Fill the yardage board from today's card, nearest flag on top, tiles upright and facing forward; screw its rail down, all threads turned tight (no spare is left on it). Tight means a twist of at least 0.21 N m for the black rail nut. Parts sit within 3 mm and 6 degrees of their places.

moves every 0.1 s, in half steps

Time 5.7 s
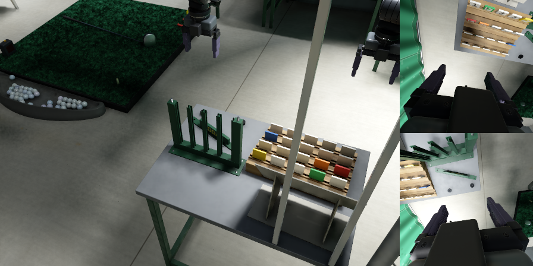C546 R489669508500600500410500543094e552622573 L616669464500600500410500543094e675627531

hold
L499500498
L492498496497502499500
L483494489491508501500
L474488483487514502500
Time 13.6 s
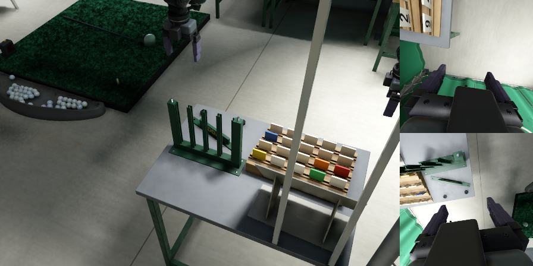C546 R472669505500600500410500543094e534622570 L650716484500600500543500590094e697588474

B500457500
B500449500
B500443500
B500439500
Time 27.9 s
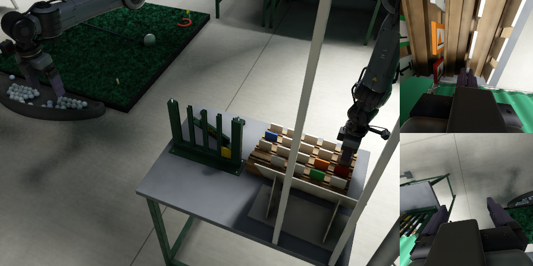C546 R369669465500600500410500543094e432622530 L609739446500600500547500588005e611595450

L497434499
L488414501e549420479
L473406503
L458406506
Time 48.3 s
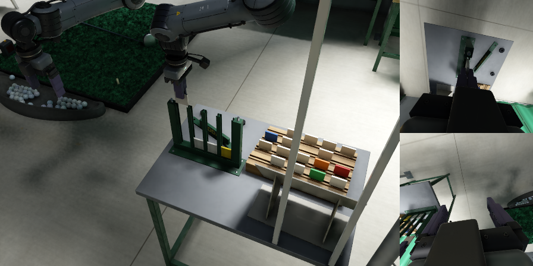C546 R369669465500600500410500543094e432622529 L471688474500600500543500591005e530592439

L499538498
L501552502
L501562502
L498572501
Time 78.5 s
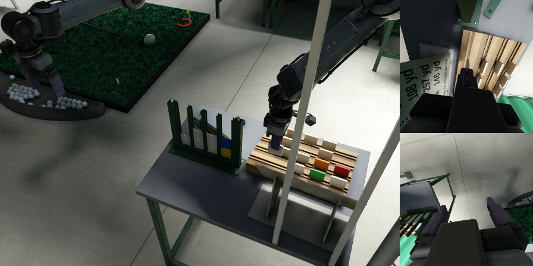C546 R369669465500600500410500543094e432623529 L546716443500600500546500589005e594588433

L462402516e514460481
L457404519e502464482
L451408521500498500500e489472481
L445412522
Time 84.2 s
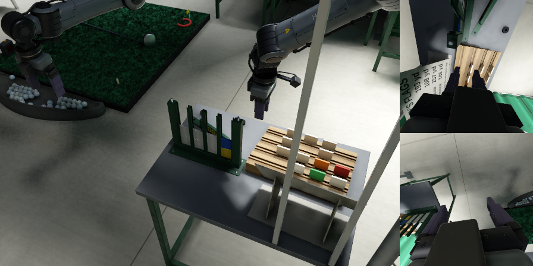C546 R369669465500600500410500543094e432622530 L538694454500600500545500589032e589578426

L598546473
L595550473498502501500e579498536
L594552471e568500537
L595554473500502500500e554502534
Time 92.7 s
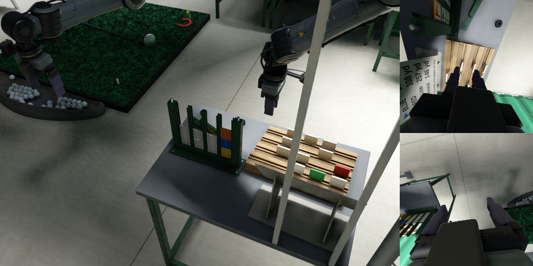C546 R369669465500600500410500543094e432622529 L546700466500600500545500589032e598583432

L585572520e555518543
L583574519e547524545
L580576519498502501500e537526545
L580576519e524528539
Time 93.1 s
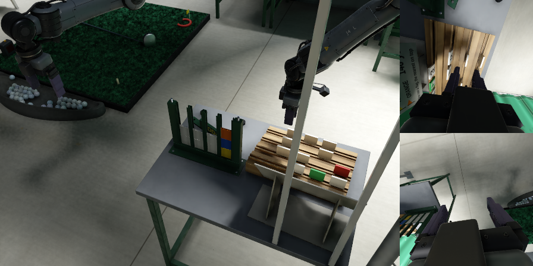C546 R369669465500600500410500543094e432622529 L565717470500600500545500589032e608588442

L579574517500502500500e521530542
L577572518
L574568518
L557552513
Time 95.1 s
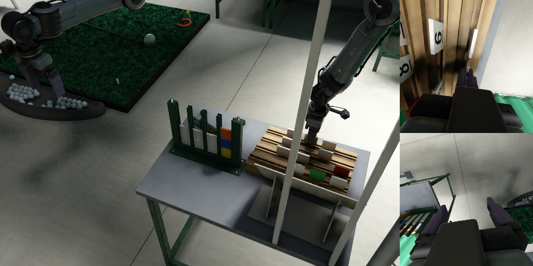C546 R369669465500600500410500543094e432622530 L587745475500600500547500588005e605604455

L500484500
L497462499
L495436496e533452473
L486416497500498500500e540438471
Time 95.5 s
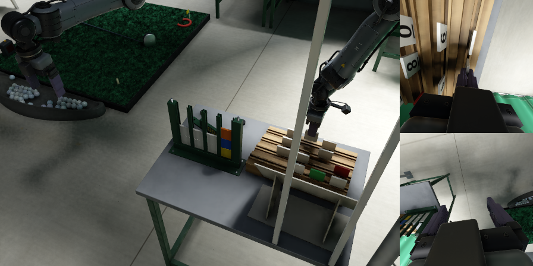C546 R369669465500600500410500543094e432622529 L586737475500600500547500588005e610598452

L468406495e540436473
L453408495e532444479
L440414492e521454481
L433420490500498500500e509466482
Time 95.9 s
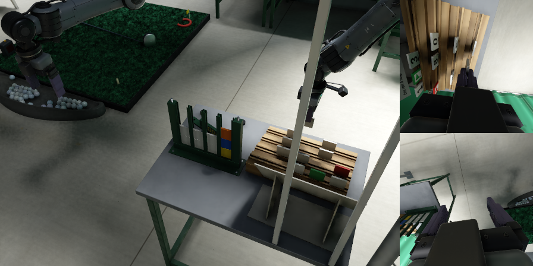C546 R369669465500600500410500543094e432622530 L577717474500600500546500589005e617586447

L425426488e498478479
L419432487e486490478
L415438487e473498475
L410442488500498500500e459508472
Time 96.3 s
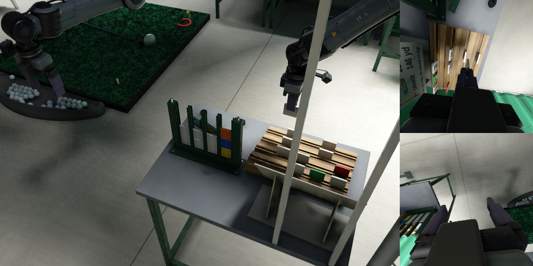C546 R369669465500600500410500543094e432622530 L560702471500600500545500589005e614583442

L408446489e446516469
L407452487e432522466
L403456485500498500500e419524465
L402460486
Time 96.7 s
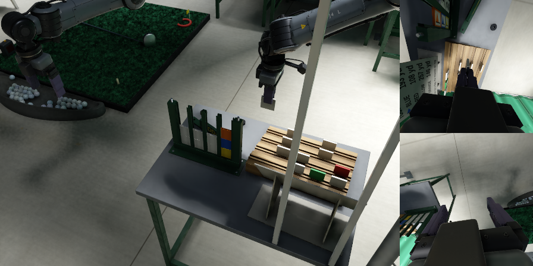C546 R369669465500600500410500543094e432622530 L540691468500600500544500590005e600587435

L400466487
L399472486
L396478485
L396484485500498500500
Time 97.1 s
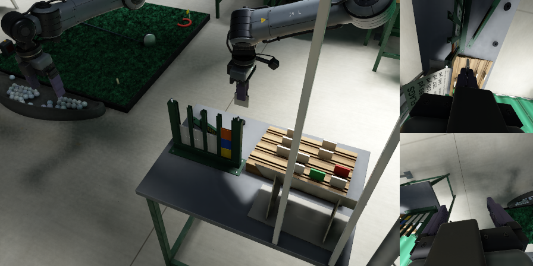C546 R369669465500600500410500543094e432622530 L517684465500600500544500590005e579591431

L400496487e400508495
L407506487500498500500
L431512491
L458512495
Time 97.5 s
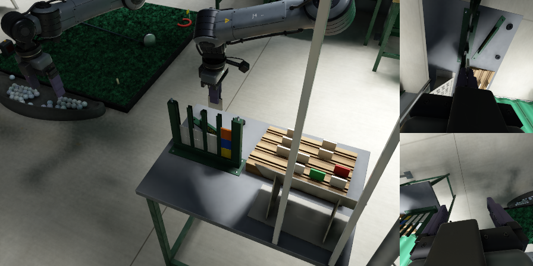C546 R368669465500600500410500543094e432623530 L498685463500600500543500590005e560593431

L482508498
hold
hold
hold
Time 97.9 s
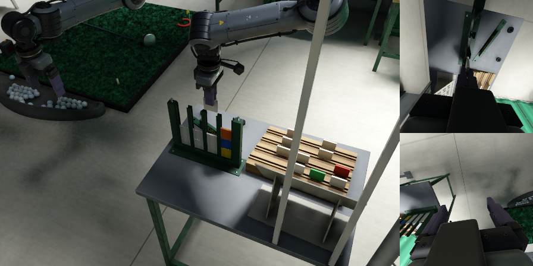C546 R369669465500600500410500543094e432623530 L495686462500600500543500590005e558594431

hold
hold
L501502502
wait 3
L500506500
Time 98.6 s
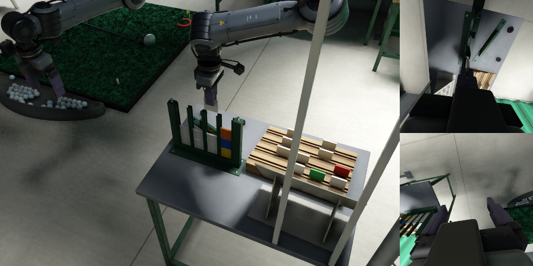C546 R369669465500600500410500543094e432623530 L495686463500600500543500590005e558594431

L499512498
L500524500
L500538500
L500554500
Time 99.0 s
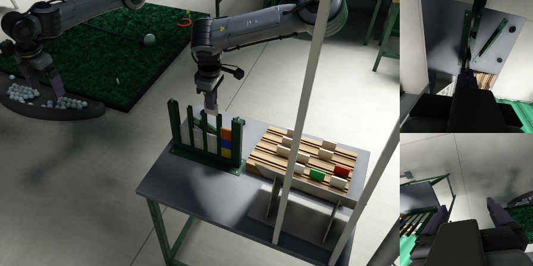C546 R369669465500600500410500543094e432623530 L496692462500600500543500590005e558596433

L498568501
L497578502
L498580501500500500527e484524523
L498564501e483518518
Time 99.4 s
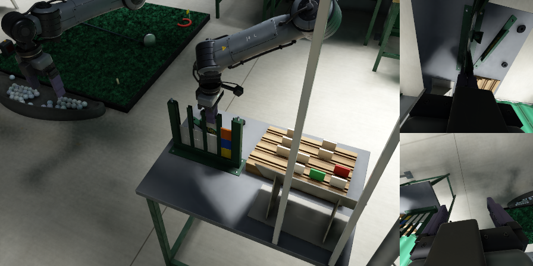C546 R369669465500600500410500543094e432623530 L496708462501600500543500590005e556601438

L498544501e491512516
L500522500
hold
hold
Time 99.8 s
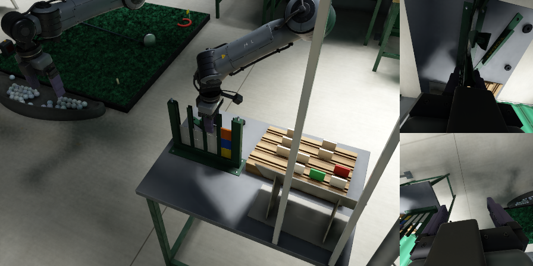C546 R369669465500600500410500543094e432622530 L495714462500600500543500590032e555603440

L500500500
hold
hold
L500474500
L500444500
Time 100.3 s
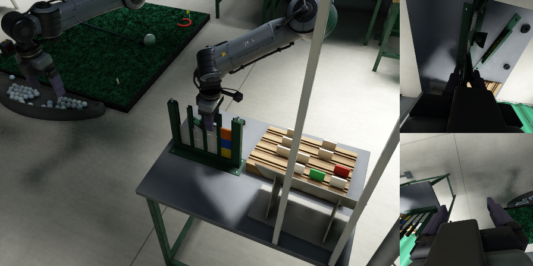C546 R369669465500600500410500543094e432622530 L495710463500600500543500590032e555603439

L499418498
L504406499e518468469
L532414501e534466468
L563434501
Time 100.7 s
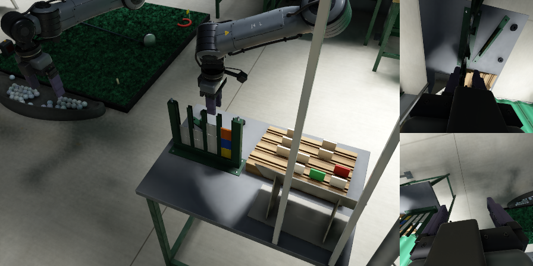C546 R368669465500600500410500543094e432622530 L500692463500600500543500590032e561596433

L592466504
L603498506500502500500
L608518507
L608528507
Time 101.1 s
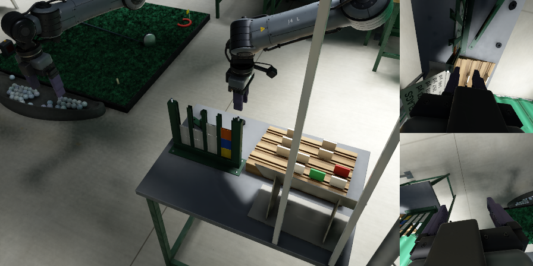C546 R369669465500600500410500543094e432622529 L522691464500600500543501590032e581592432

L604534505502502499500e594478514
L603538506e587476519
L600542503e583476524
L602544504e575476527
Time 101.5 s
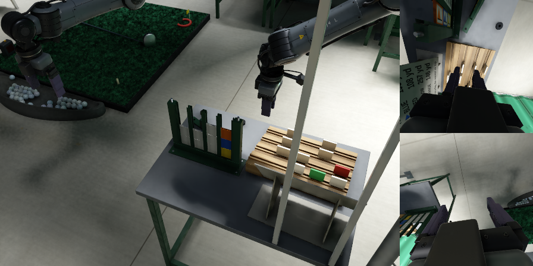C546 R369669465500600500410500543094e432622529 L544700465500600500544499590032e600588436

L599546504498502501500
L597550505
L595552506
L594554504
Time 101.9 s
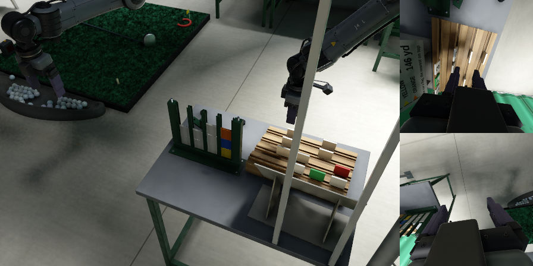C546 R369669465500600500410500543094e432622530 L566711466500600500545500589032e613584442

L592556504500502500500
L590558505e514506517
L590560505e506514516
L587562504
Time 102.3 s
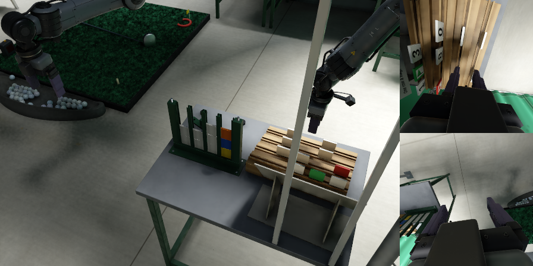C546 R369669465500600500410500543094e432622530 L586725466500600500546500589032e616586447

L584564504500502500500
L577560504
L557546503e500528529
L537530502e504520524
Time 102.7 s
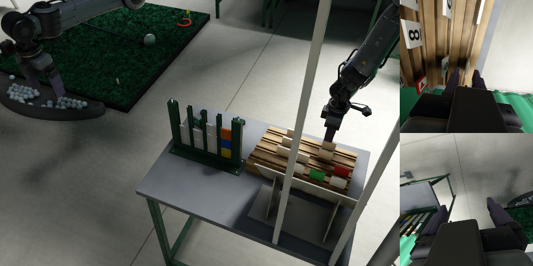C546 R369669465500600500410500543094e432622530 L601736467500600500547500588032e616593452

L517514501
hold
L500500500500500500500
hold
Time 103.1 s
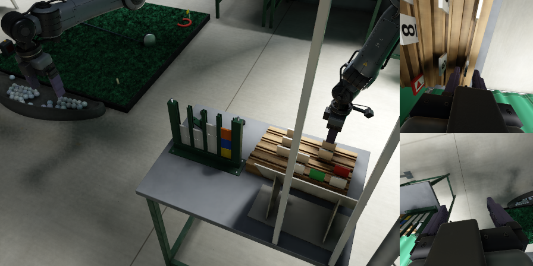C546 R369669465500600500410500543094e432623530 L602737467500600500547500588032e616594454

L500504500
L500520500
L500538500500500500468
L498538501
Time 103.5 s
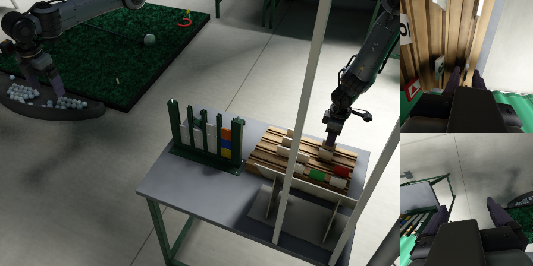C546 R369669465500600500410500543094e432623529 L602743467500600500547500588032e613598455

L497528499
hold
L500504500
hold
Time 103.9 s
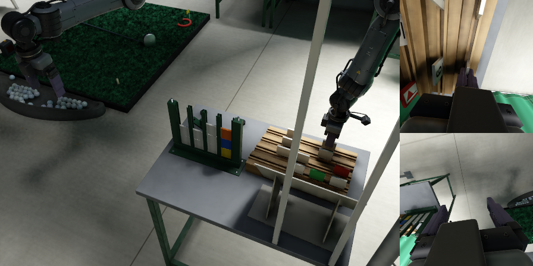C546 R369669465500600500410500543094e432623530 L602746467500600500547500588005e611601457

hold
hold
hold
L500482500
L496464501
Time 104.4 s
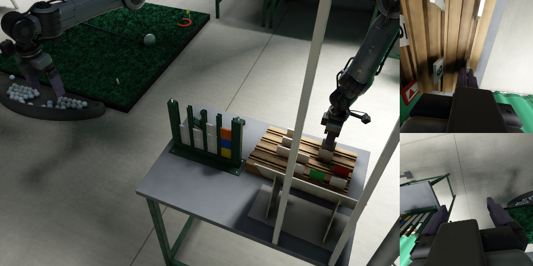C546 R369669465500600500410500543094e432623530 L602743467500600500547500588005e612600456

L474446498
L444436499
L422434499500498500500e510460472
L415436502
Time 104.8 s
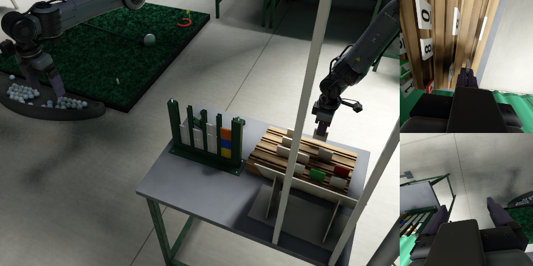C546 R369669465500600500410500543094e432622529 L589729467500600500546500589005e617591451

L409438501
L407440502
L406442500
L406444500500498500500
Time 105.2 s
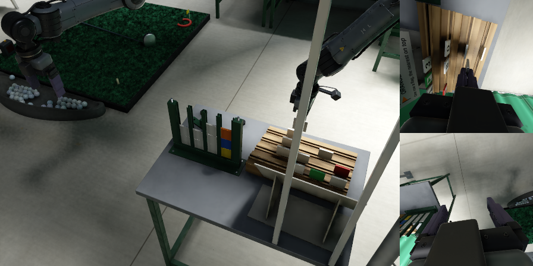C546 R369669465500600500410500543094e432622530 L569716467500600500546500589005e616587447

L405446498e469504475
L405448501e459510472
L403448500e452516475
L403450502502498499500e444522477
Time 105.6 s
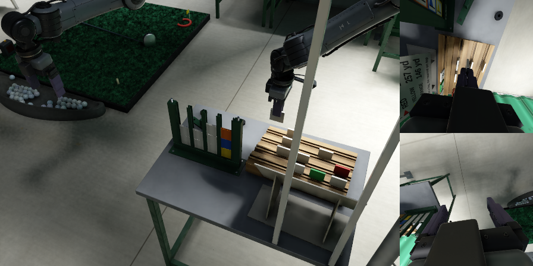C546 R369669465500600500410500543094e432622530 L548704468500600500545500589005e608589442

L402452501e434526477
L402454501e424528476
L402456501e416528479
L400458502500498500500e407524483
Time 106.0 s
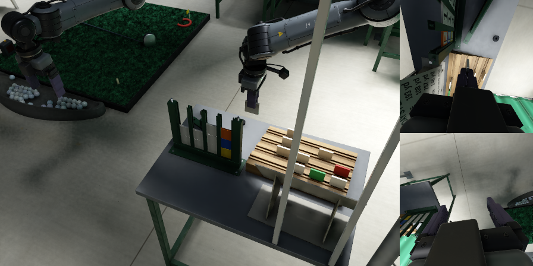C546 R369669465500600500410500543094e432623530 L526694468500600500544500590005e592595437

L397460501e399520486
L396464500e394518489
L397468501e386504485
L396474502500498500500e375478478
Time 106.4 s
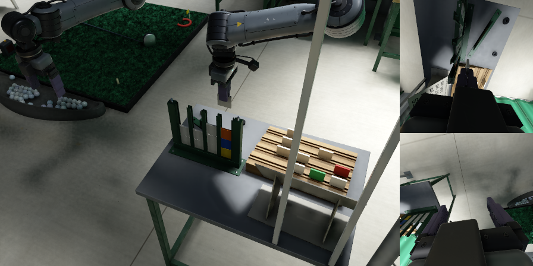C546 R369669465500600500410500543094e432623530 L503686468500600500543500590005e569598434

L395484501e370460479
L402494501e383464491
L428504500
L455508501
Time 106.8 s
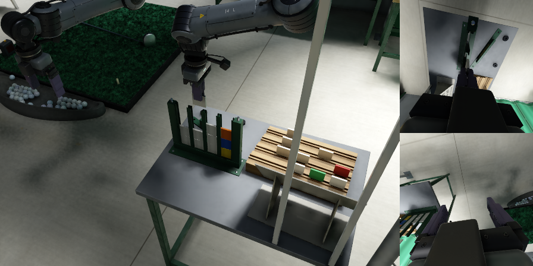C546 R369669465500600500410500543094e432623530 L485686468500600500543500590005e545591432

L479506502
L493502500
hold
hold
L500506500
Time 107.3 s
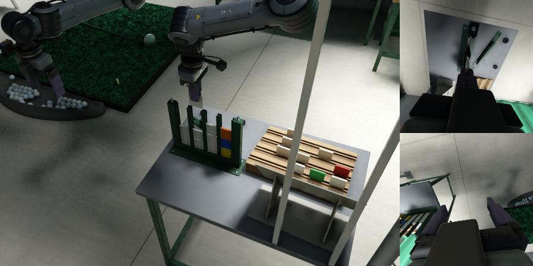C546 R369669465500600500410500543094e432623530 L483686468500600500543500590005e543592433

L500514500
L500526500
L500538500
L500554500
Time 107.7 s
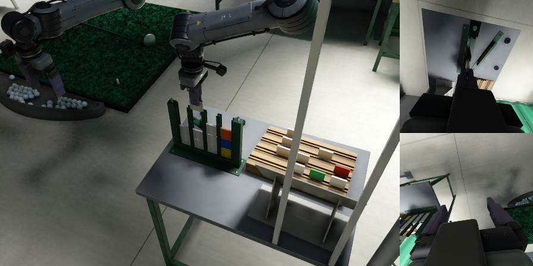C546 R369669465500600500410500543094e432623529 L483692468500600500543500590005e543594435

L500566500
L501576502
L501580502500500500527e486524529
L500566500
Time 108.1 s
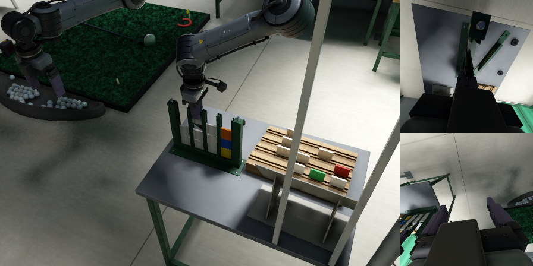C546 R369669465500600500410500543094e432622530 L483708468500600500543500590005e541600441

L500544500
L500522500
hold
L500500500
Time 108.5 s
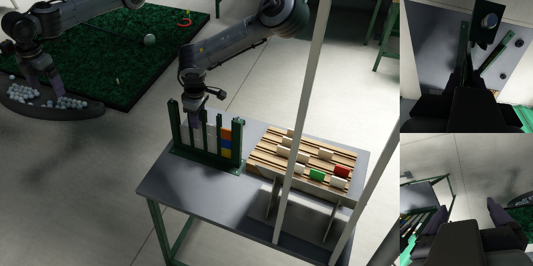C546 R369669465500600500410500543094e432622530 L483714468500600500543500590032e540602443

hold
L500500500
hold
hold
L500474500
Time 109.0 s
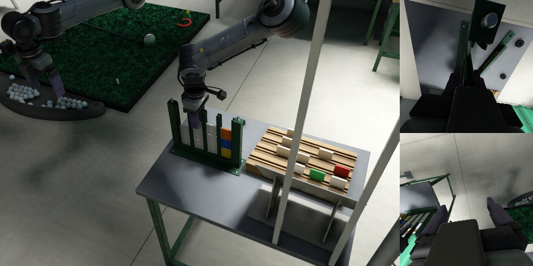C546 R369669465500600500410500543094e432622530 L483714468500600500543500590032e540602443

L500444500
L499418498
L506406498e513464462
L536412500
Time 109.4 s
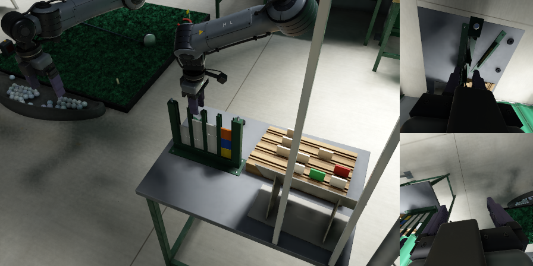C546 R369669465500600500410500543094e432622530 L484695468499600500543500590032e543596437

L570432501
L595470502
L605502502500502500500
L605528502
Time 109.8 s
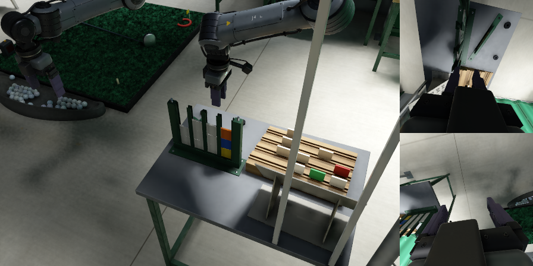C546 R369669465500600500410500543094e432622529 L505690468499600500544501590032e560593430

L600544503502502499500e584498499
L595554502
L592560501500502500500
L590564502
